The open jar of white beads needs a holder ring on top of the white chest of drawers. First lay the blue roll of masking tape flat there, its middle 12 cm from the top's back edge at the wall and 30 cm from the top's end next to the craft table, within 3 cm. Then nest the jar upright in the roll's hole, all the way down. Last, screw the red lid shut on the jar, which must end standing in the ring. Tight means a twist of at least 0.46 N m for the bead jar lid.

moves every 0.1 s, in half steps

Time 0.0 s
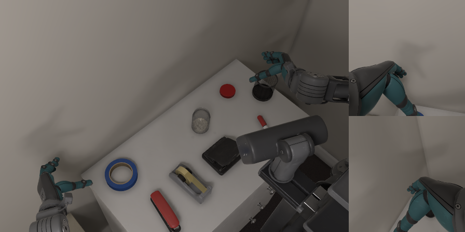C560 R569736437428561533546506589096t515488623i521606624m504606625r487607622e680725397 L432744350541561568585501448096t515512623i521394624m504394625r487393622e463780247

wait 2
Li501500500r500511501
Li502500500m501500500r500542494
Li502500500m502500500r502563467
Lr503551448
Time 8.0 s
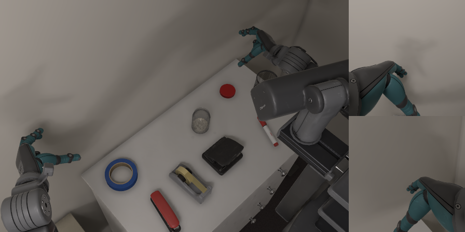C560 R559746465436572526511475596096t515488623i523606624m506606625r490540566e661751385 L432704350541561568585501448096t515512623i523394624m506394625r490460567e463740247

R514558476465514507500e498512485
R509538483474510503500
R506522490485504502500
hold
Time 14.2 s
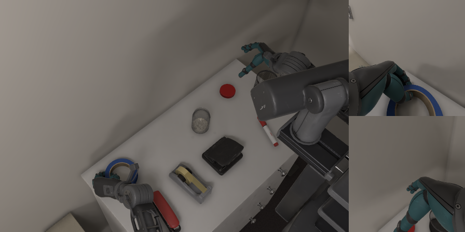C560 R562757460434574514521500598096t515488623i523606624m506606625r490540566e661753383 L444805374491576565599500514012t515468624i523442625m507440625r490460565e506773261

Lt503475491i498511496r500500497
L503494498i498512496m499512495r500500497e493498495
L502478496r500500497
L508456502500502500500t502480493i498511496m499510496r500500497
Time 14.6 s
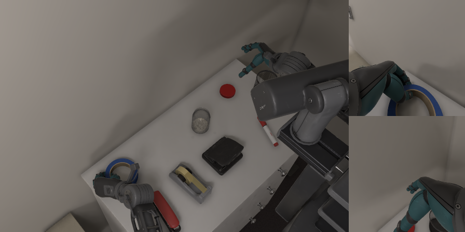C560 R562757460434574514521500598096t515488623i523606624m506606625r490540566e661753383 L445805374491576564599500514011t515467624i523442625m506441625r490460562e505773261

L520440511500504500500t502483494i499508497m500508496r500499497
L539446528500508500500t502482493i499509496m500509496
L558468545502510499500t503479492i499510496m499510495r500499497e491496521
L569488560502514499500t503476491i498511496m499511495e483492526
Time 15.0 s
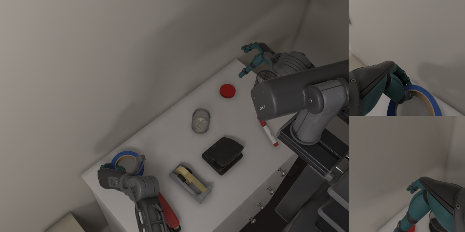C560 R562757460434574514521500598096t515488623i523606624m506606625r490540566e661753383 L452795379494576565600500509011t515468624i524443625m507441625r490459558e505772263

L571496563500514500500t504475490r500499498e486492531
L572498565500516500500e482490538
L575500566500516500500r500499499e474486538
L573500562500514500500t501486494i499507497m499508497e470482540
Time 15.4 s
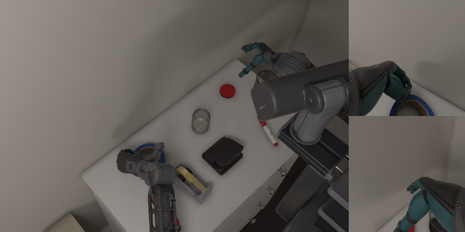C560 R562757460435574514521500598096t515488623i523606624m506606625r490540566e661753383 L465794390500576565600500500000t516455620i523447624m506448622r490458556e501770270

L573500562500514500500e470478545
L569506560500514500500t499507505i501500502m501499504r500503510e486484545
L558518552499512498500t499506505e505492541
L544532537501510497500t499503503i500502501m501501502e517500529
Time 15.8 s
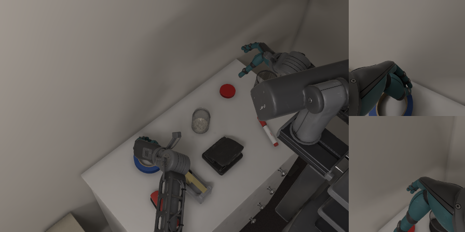C560 R562757460434574514521500598096t515488623i523606624m506606625r490540566e661753383 L480796404506576565599500490000t515459624i524447625m506448625r490460563e498767279

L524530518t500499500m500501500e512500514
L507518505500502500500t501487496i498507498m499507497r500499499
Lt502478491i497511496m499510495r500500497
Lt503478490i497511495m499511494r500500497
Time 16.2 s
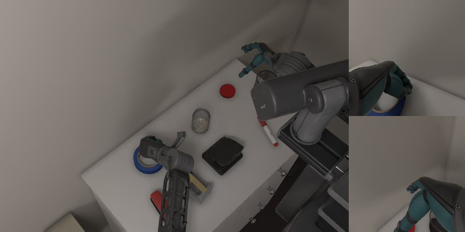C560 R562757460434574514521500598096t515488623i523606624m506606625r490540566e661753383 L484800406508576565599500488000t515456624i523449625m506450625r490460564e500767281

L500498500t502484493i498508496m499508496r500500498
L498486497t501493496i500501498m499501498
L494472494t500511500i502486502m499486501r500500502
L479474480t500525501i503479501m500476501r500500504
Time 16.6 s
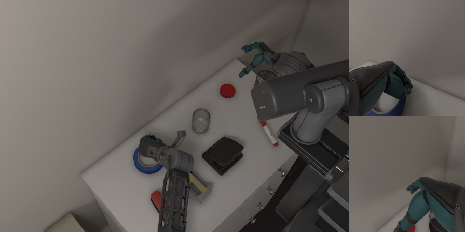C560 R562757460434574514521500598096t515488623i523606624m506606625r490540566e661753383 L483797406508576565599500488000t516456623i524446625m506447624r490460563e500767280

L463484464t500526501i501479501m500480501
L453494451i499486499m499486500
L453496451t500507500i498494499e468496449
L459500457m500497500e470494455
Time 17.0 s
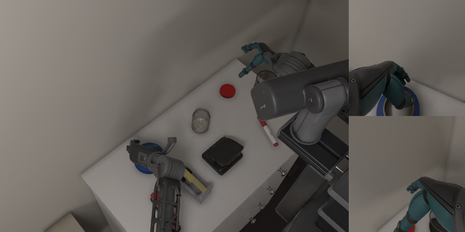C560 R562757460434574514521500598096t515488623i523606624m506606625r490540566e661753383 L475795397508576565599500488042t516482624i524425626m506425625r490460566e495767272

L463500464t499500501
L469500470
L477500476
L485500486
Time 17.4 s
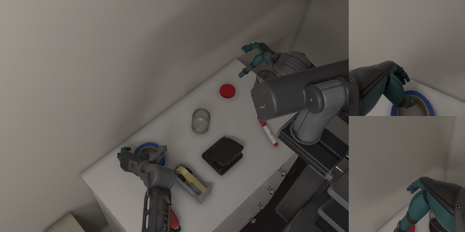C560 R562757460434574514521500598096t515488623i523606624m506606625r490540566e661753383 L469795391508576565599500488043t515482625i524424625m506424625r490460566e491766265

hold
hold
hold
L498520504503500501500
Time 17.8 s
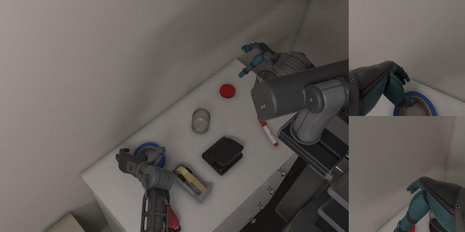C560 R562757460434574514521500598096t515488623i523606624m506606625r490540566e661753383 L468795390508576565599500487042t515482625i524424625m506424625r490460566e491766265

L496538509
L498548513
L499542514
L500536512
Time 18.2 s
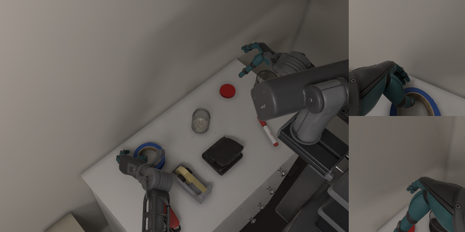C560 R562757460434574514521500598096t515488623i523606624m506606625r490540566e661753383 L468802392508575566599500487042t515482625i524424625m506424625r490460566e493767266

L501526506e500500507
L502514503e498498504
hold
hold
